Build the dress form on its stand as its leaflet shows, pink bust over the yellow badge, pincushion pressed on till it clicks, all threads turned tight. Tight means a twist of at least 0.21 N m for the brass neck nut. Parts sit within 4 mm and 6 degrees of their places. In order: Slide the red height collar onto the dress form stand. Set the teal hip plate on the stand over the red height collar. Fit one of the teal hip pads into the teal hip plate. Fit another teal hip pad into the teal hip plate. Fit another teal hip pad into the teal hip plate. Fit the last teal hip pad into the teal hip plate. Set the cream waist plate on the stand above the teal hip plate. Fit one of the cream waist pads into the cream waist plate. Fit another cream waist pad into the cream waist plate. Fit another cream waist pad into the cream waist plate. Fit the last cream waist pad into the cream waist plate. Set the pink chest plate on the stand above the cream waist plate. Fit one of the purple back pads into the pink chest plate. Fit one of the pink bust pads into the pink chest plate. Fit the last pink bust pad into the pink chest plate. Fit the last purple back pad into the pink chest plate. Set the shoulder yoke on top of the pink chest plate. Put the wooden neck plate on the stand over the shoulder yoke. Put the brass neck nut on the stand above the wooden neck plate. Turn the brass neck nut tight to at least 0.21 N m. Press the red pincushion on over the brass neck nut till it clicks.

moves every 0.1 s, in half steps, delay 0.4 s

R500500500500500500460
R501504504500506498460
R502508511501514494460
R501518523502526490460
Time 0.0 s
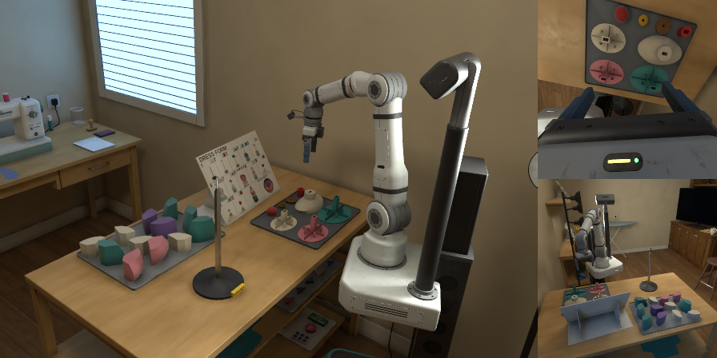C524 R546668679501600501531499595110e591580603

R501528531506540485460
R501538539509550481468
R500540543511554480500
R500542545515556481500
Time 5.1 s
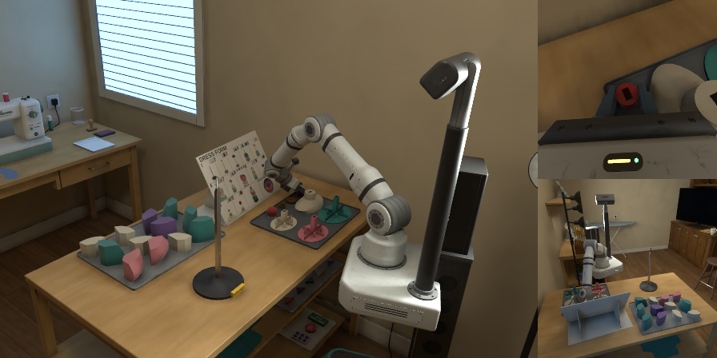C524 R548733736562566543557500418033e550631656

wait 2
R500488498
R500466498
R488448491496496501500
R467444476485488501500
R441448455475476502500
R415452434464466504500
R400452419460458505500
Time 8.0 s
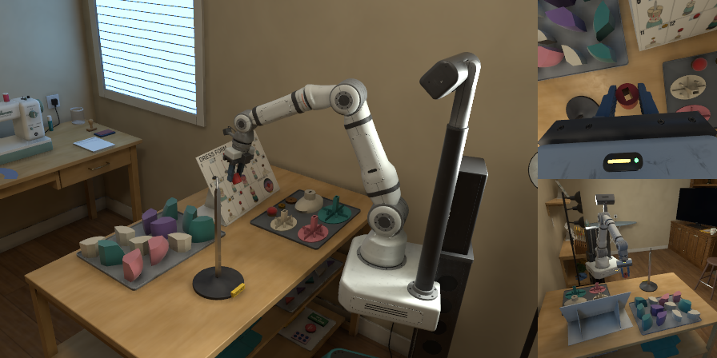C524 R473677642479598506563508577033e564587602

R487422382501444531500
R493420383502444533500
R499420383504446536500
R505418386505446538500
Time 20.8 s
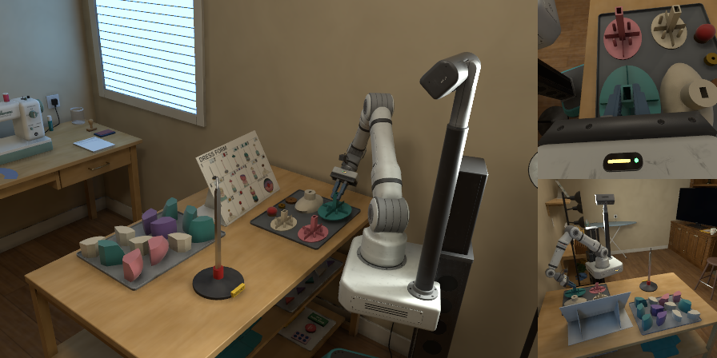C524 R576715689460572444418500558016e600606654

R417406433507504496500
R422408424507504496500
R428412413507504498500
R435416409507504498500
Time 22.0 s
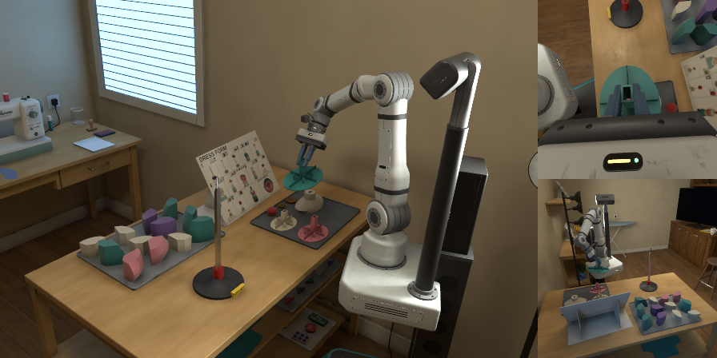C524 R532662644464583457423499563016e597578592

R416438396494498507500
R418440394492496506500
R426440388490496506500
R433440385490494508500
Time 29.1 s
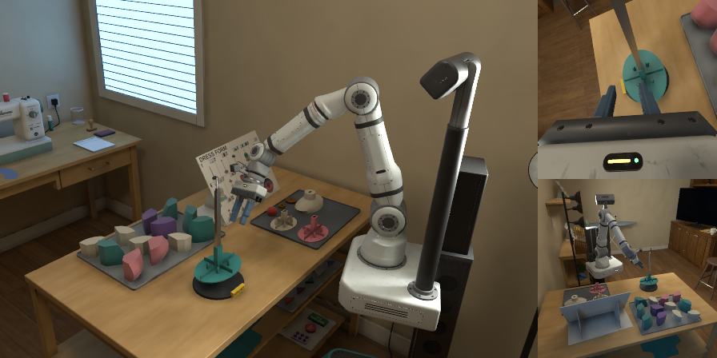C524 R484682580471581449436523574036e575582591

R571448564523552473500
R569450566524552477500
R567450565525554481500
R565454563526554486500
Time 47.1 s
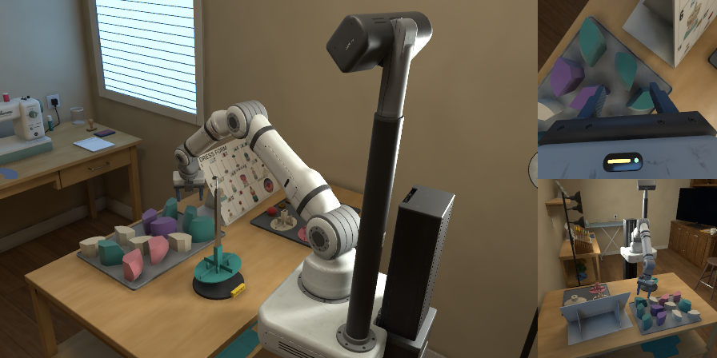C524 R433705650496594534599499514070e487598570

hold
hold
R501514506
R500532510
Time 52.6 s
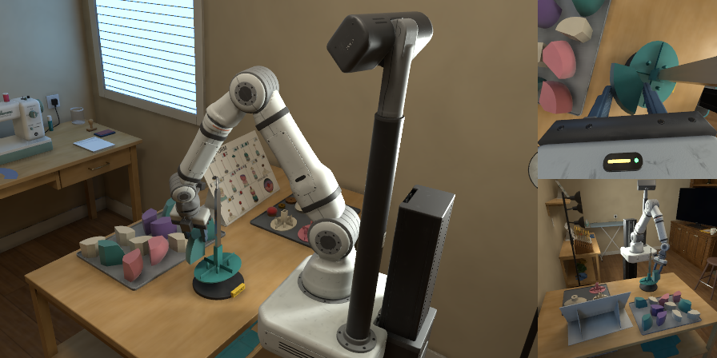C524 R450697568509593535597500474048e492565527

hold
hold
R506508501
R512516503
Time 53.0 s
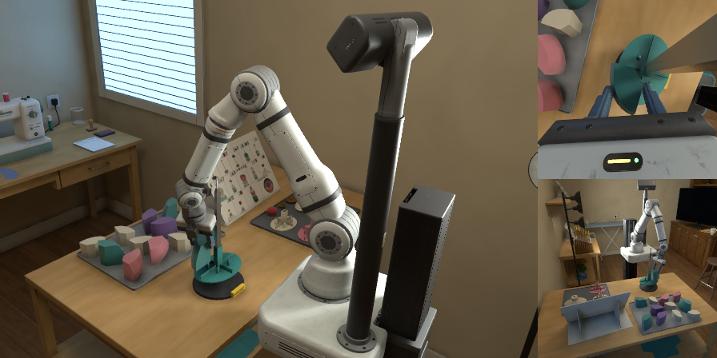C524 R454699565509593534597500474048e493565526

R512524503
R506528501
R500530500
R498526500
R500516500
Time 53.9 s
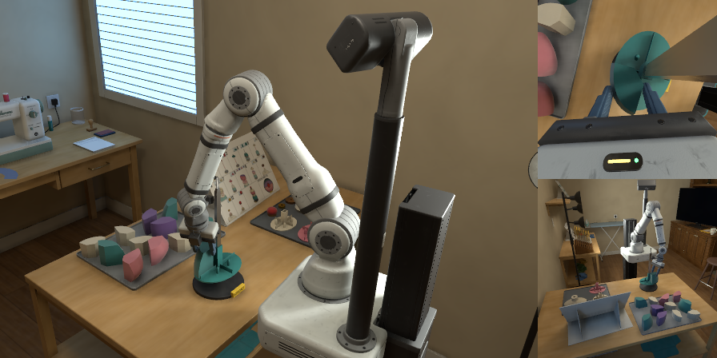C524 R456706566510593534597500474048e488569529

hold
hold
hold
hold
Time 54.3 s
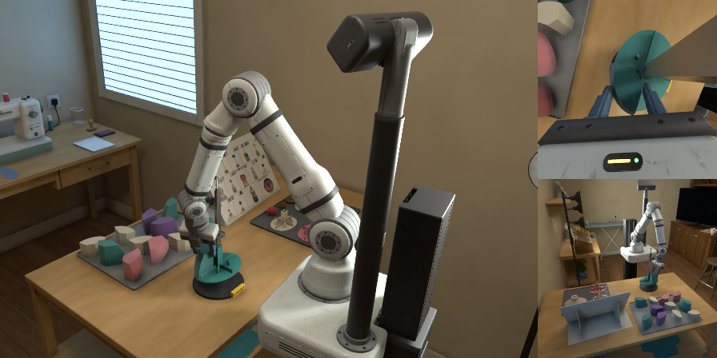C524 R456707566510593534597500474048e488569529

hold
hold
hold
hold
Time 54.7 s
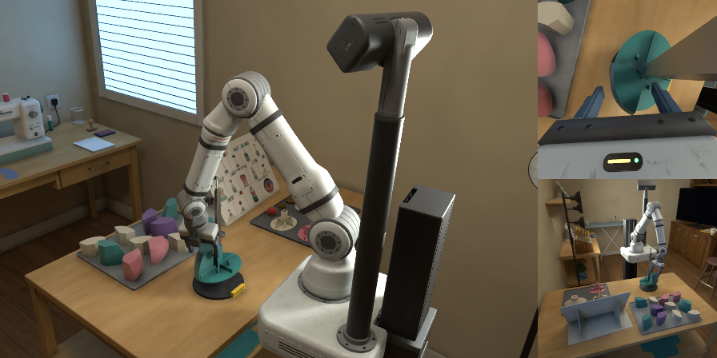C524 R456707566510593535597499474081e488569529

R500498498
R498480493
R495460488
R485438486
R478432491500502500500
R466440512498510501500
R461458536496522501500
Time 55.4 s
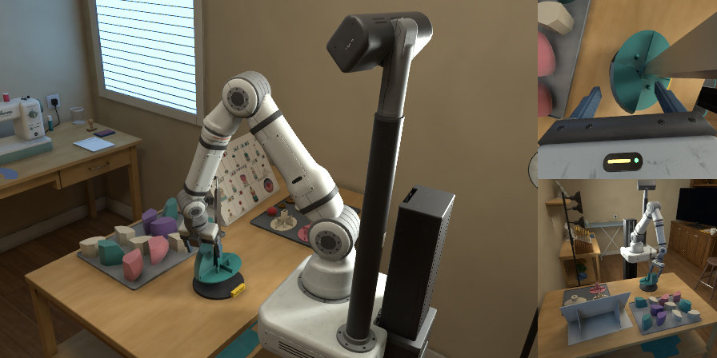C524 R456706565510593535597499474086e488568528

R468484558493538502500
R481506570491550504500
R492520576489558504500
R495524579486560505500
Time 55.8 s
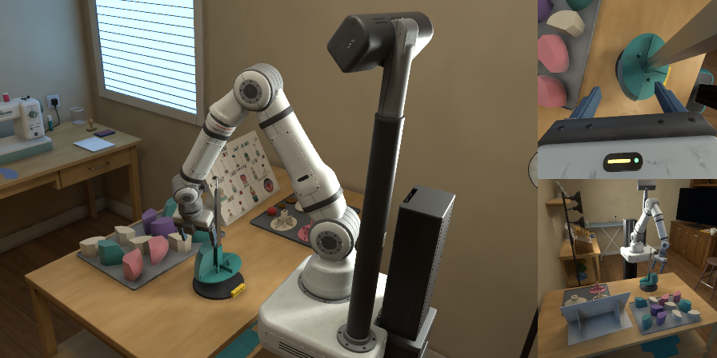C524 R451693564510593534596500471086e495563524

R495526579486560507500
R497524580486560507500
R499524580484558508500
R499526580484558508500
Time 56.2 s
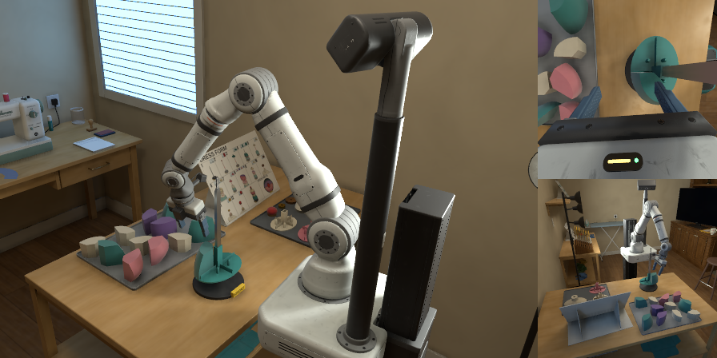C524 R447692577518596523582499443086e491568534

R501526581483558510500
R503524583481558512500
R506522586480556514500
R507522590480556516500
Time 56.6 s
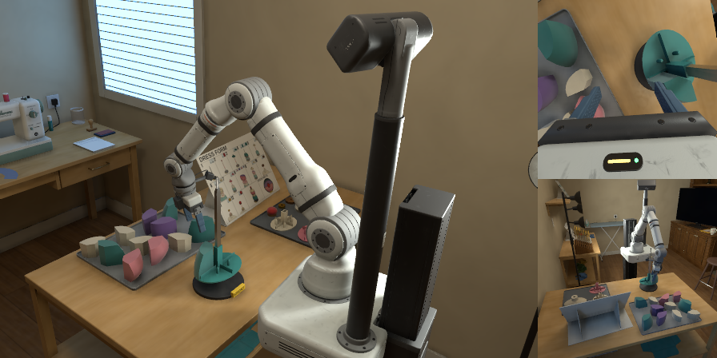C524 R446698593520598505551494414086e488577549

R509520593479556518500
R515518594479556520500
R520514597478554524500
R522510598478550524500
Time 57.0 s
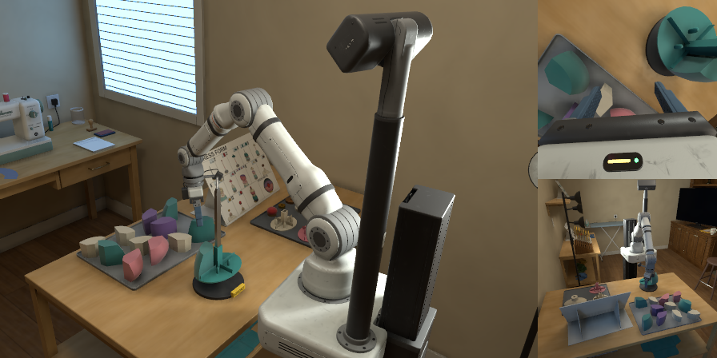C524 R447703610510598485514484402086e490588564

R520512587482544522500
R517518568485536519500
R507526539490524514500
R499530514496512507500
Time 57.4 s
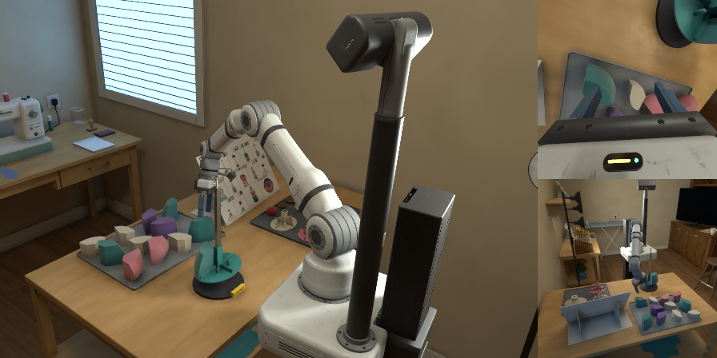C524 R449706629488595470479468408086e498601580

R494522501
hold
hold
hold
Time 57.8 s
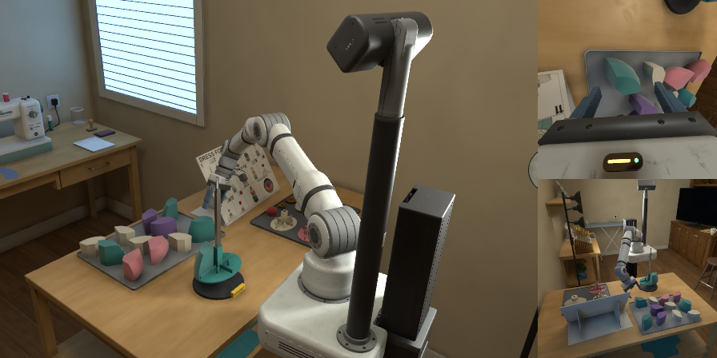C524 R453710643467588465462454420086e505612590

hold
R493514494
R488528489
R481542483
R479546483
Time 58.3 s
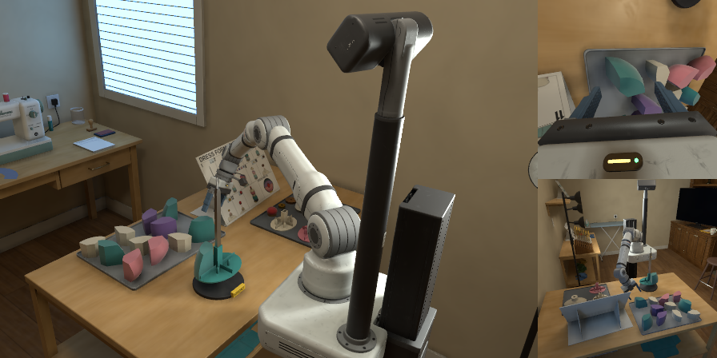C524 R452713643466588466461454420086e505614591

R481542483
R487532487
R494518492
hold
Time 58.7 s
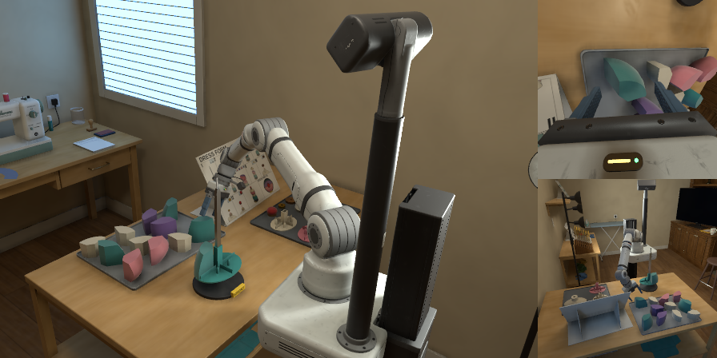C524 R450717641466588466461454420086e504616591

R500500500
hold
hold
R500498500500500502493
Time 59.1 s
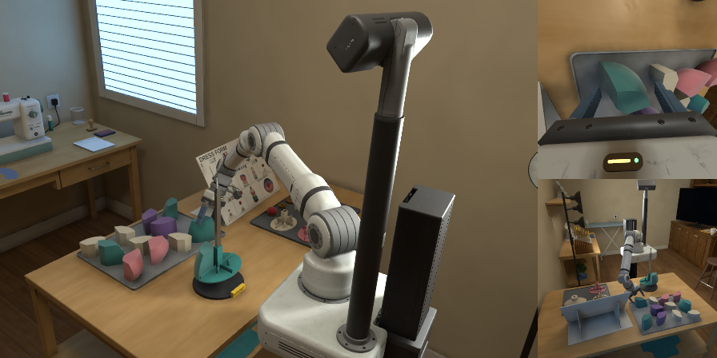C524 R447725639466588466461454420086e501620591

hold
hold
R500500500
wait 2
R500500500500500500493
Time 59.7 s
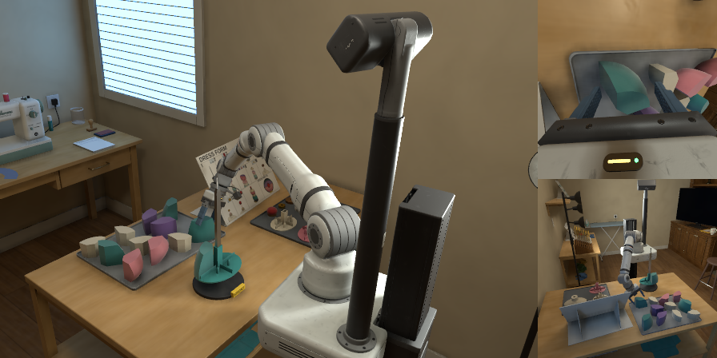C524 R447724639465587466462453420086e501620591

hold
R500500500500500500493
hold
R500498500500500500493
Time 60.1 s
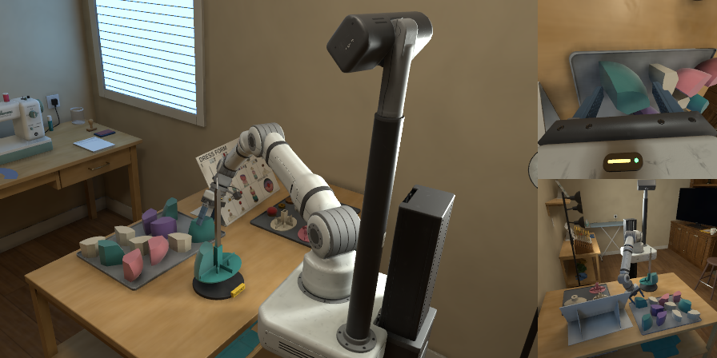C524 R447725639465587466462453420075e501620591

hold
R500498500500500500493
hold
hold
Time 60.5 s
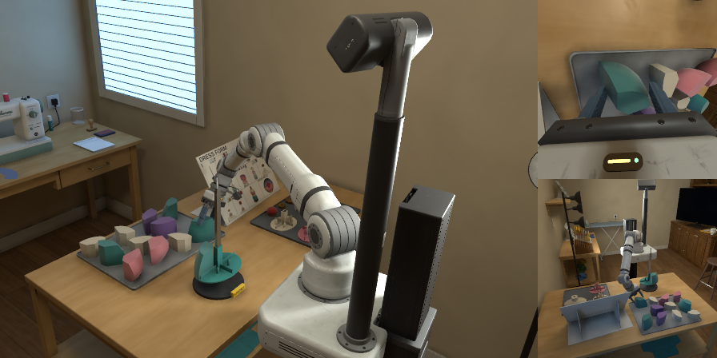C524 R447725639465587466462453420065e501620591

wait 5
R502488500
R502468500
R512450495500502500500
R528444486500504500500
R552444473498508501500
R576446458497512503500
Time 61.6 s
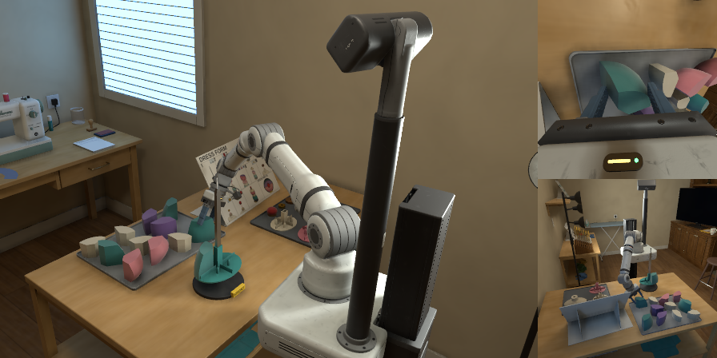C524 R447724639465587466462453420064e501620591

R592450444497514503500
R599454431497514503500
R599458421498514501500
R595462412498514500500
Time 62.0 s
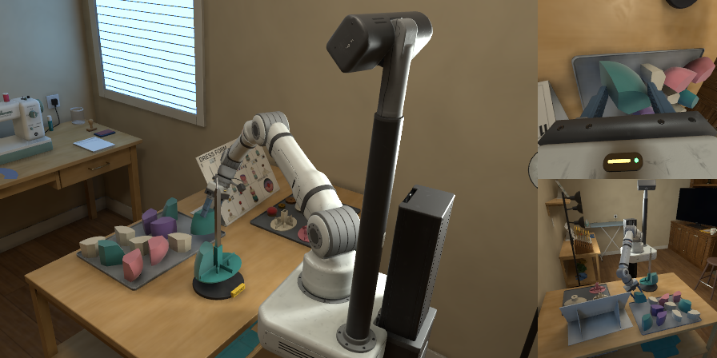C524 R452714636464587467459453422064e505608588

R591464404498514500500
R586468399497514497500
R581472394497512497500
R571478385497510497500
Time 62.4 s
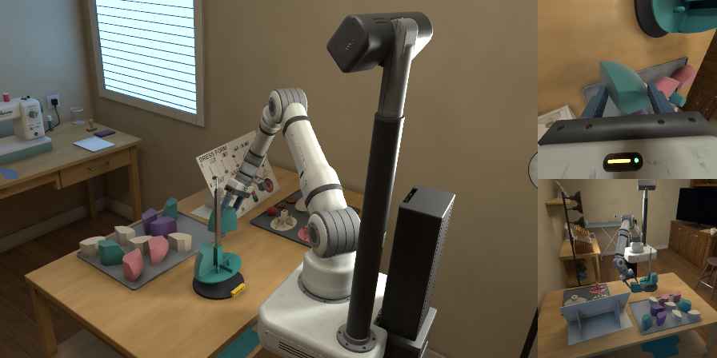C524 R471705623458585469453451427064e517588580

R556482378499506496500
R539488372
R511496369499490496500
R480506370501478496500
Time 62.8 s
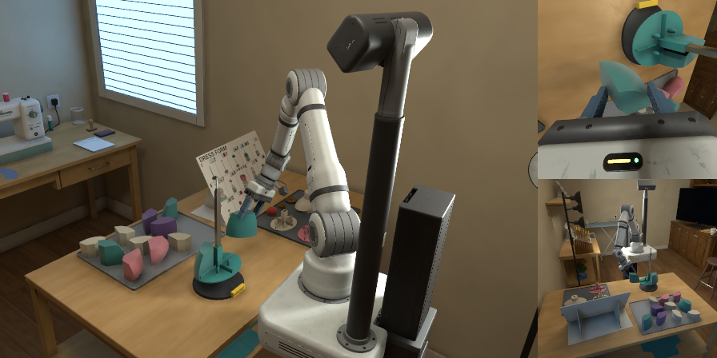C524 R489698603456585473445450433064e528572568

R445514386502468499500
R416518412502464500500
R405518442501468502500
R405514469500480502500
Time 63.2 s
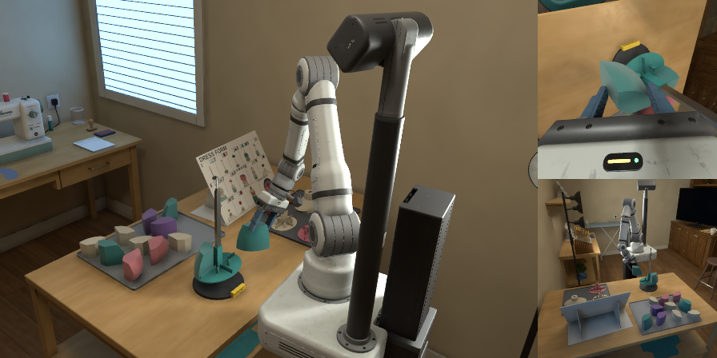C524 R497696578457586473444451433064e532561554

R419508485500492502500
R436504491
R460502495
R480500499
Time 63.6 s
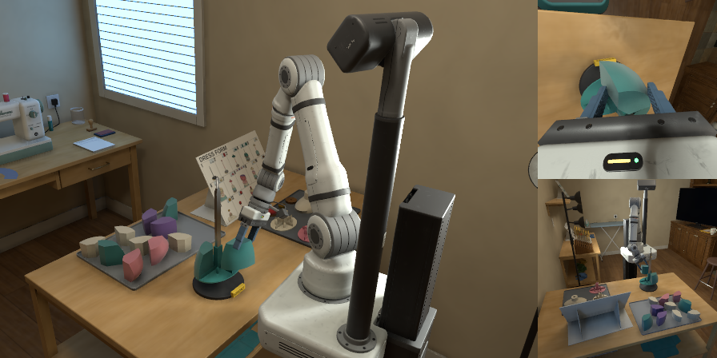C524 R480699558466587466461453420064e517562549

hold
hold
R500500500
R500502502
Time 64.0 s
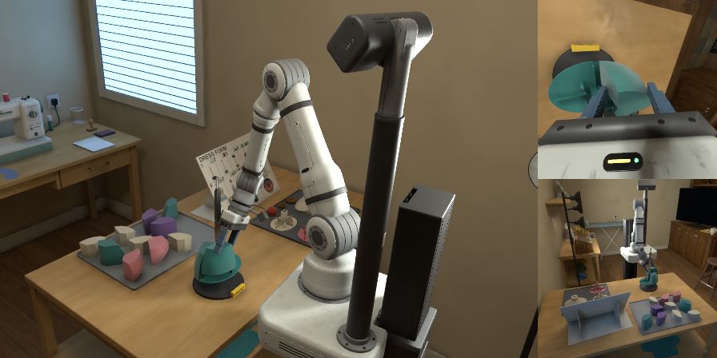C524 R469700556466587465463453420064e511564548

R500504508
R499508514498502500500
R499514514
R498520510
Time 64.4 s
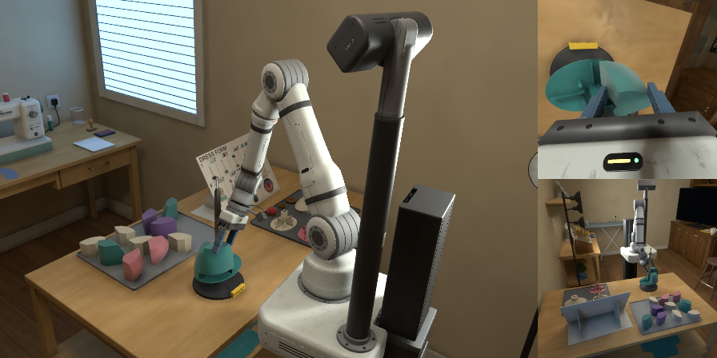C524 R469700556465587465463453420064e511564548

R500524502
R500524500
R502522500
R502518500
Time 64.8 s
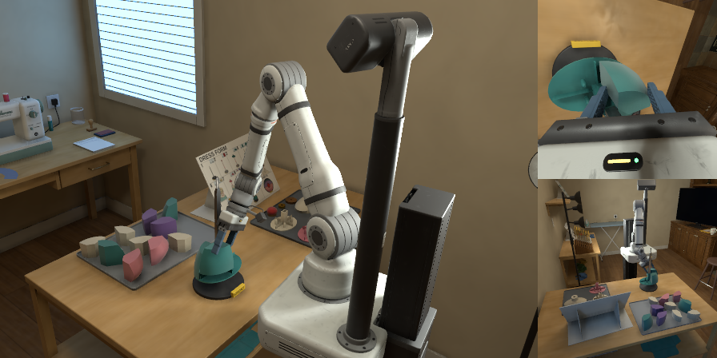C524 R468703559465587464462452421064e510566552

R500510500
R500504500
hold
hold
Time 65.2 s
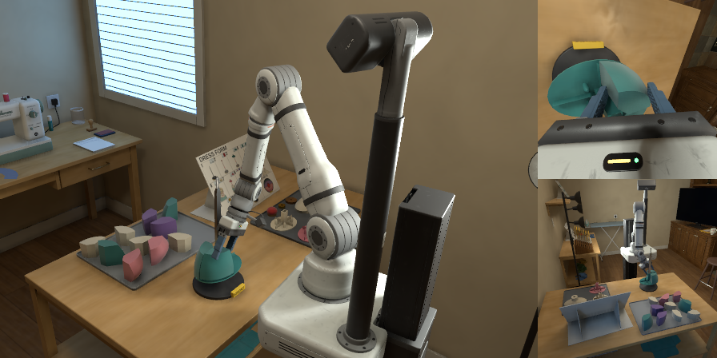C524 R468707559465587464462452421064e508569554

R500500500500502500510
R500500500500500500509
R500500500500500500500
hold
hold
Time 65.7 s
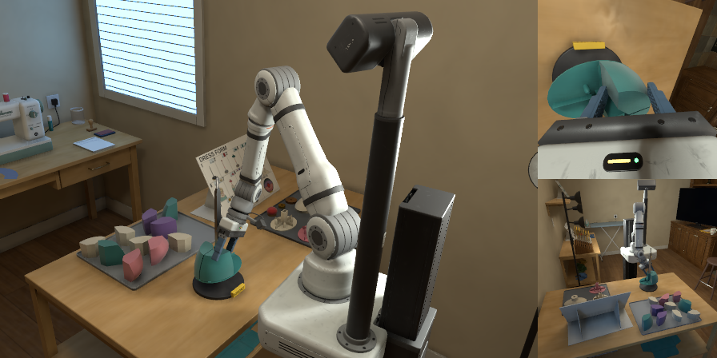C524 R468708559465587465462452421064e507570555

hold
R502496500
R506480508
R513462515500500502500
R522450528505494503500
R530450538511486507500
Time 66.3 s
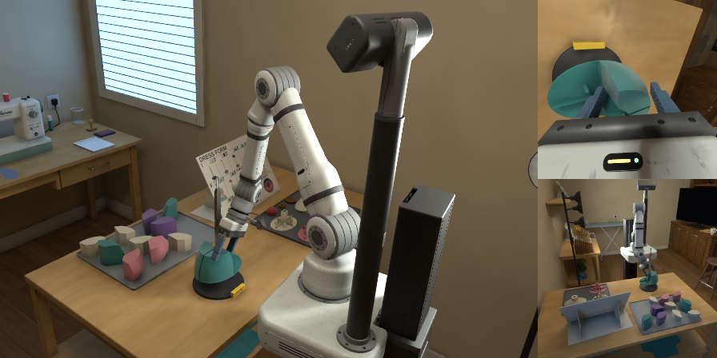C524 R468708559465587465462452421073e507570555

R531460551520474511500
R529472558525464514500
R528480564531456516500
R527482566533452516500
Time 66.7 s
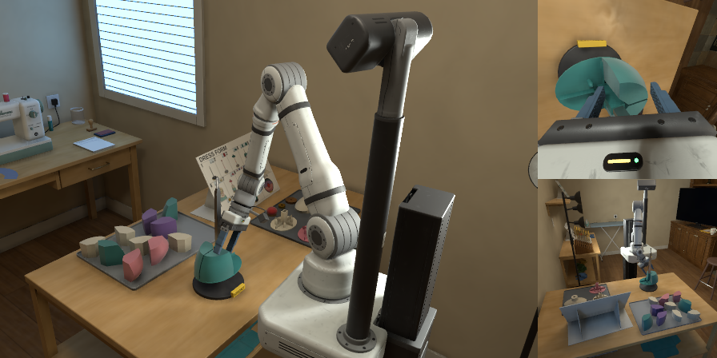C524 R471702562465587465463453420073e512566553

R525484566536450515500
R522486565534450512500
R514490563535450510500
R508492562533448510500
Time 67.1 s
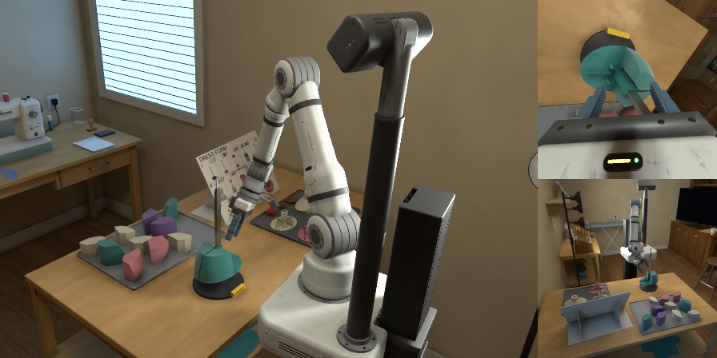C524 R477696573464589471487465407073e520562551

R500498560531446507500
R494502558532446505500
R485506556530446505500
R477506554530446505500
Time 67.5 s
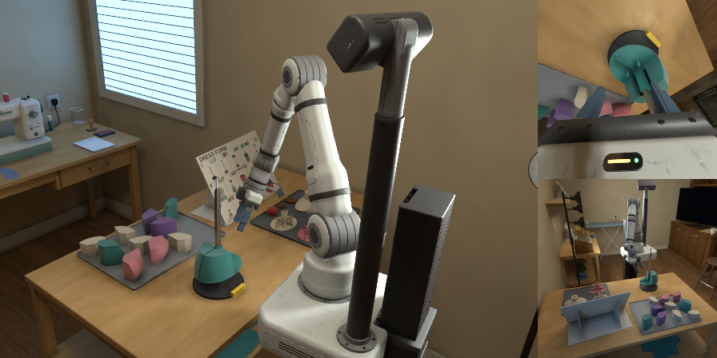C524 R481693588464591481528492404073e524562552

R471510553528444503500
R469510552528444503500
R467512552528444503500
R467510552528444503500
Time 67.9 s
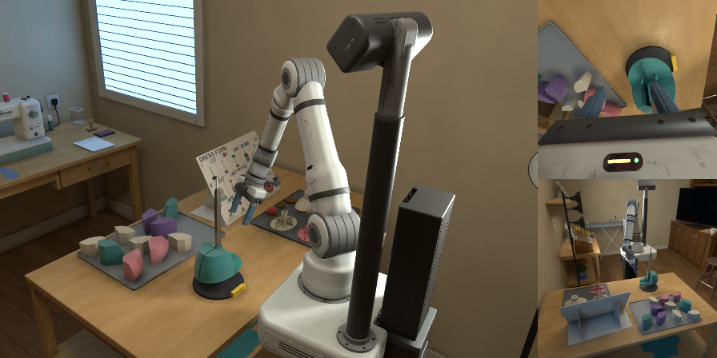C524 R480693600466593487562512422073e522565556

R468510550527444500500
R466510549527444500500
R466512547527444500500
R466512547527444500500
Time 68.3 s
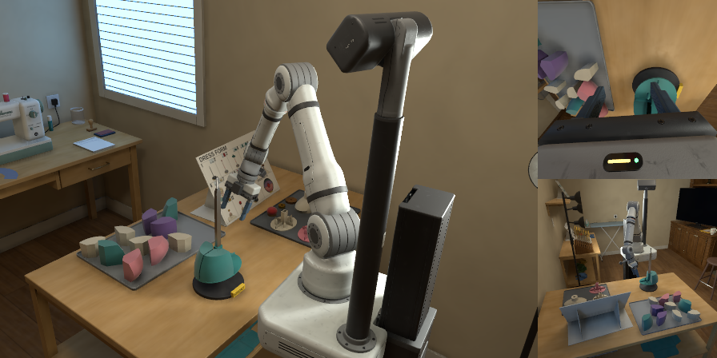C524 R474695609468594492584524451073e518568560

R464510547527444498500
R462510546527444498500
R463510545527444498500
R463510545527444498500
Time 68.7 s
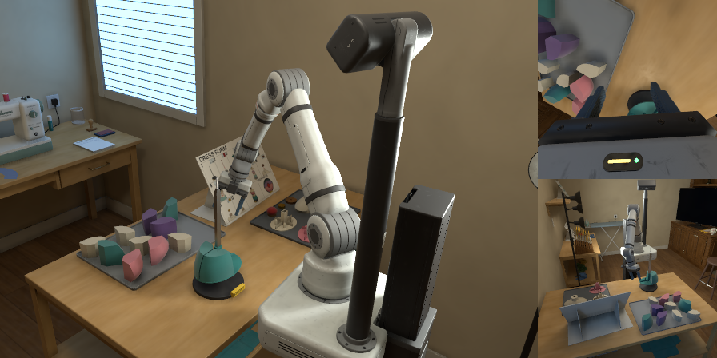C524 R467697619470595497595530493073e514573565

R461510542528444496500
R459510542526444496500
R460510540526444494500
R462510540526444494500
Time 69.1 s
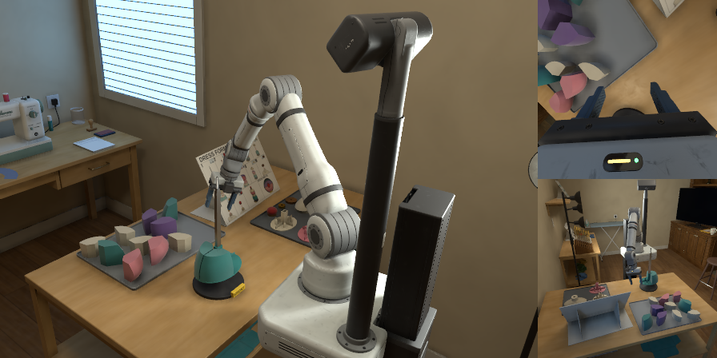C524 R460699628471596503590526536073e509579568

R460510538528444494500
R458510537526444494500
R458510537527444492500
R458508537527446492500
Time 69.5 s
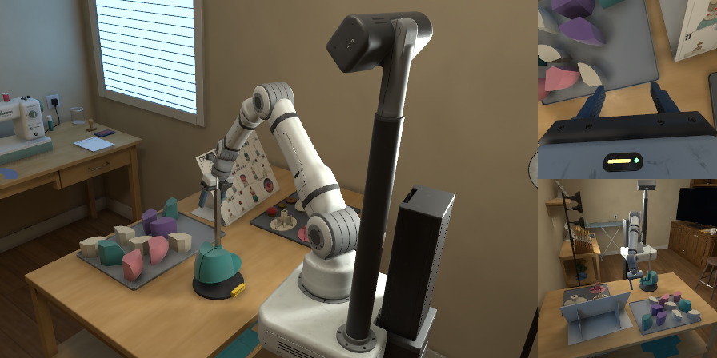C524 R452701637472596509568513572073e504585572

R457508535529446492500
R457508533527444492500
R458508531527444490500
R458508531528446488500
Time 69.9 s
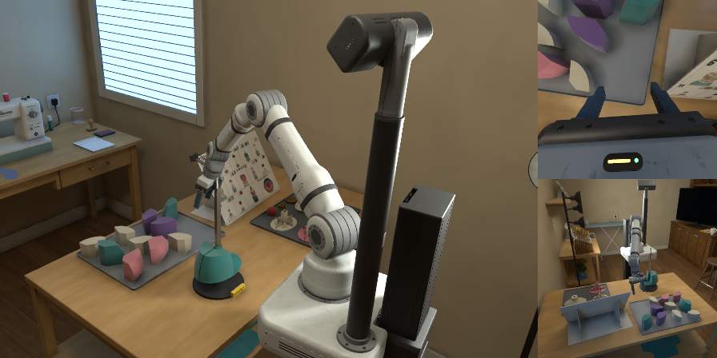C524 R443703645472595515535495594073e500591574

R454506528529446489500
R454508528529446489500
R457508527528446488500
R457506525528446486500
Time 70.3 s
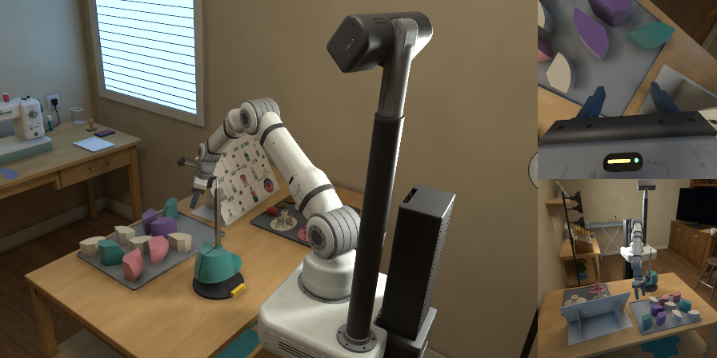C524 R434705653470593522491474596073e494599577

R456506522530446487500
R456506522530448487500
R458512523526454486500
R462518522521462489500
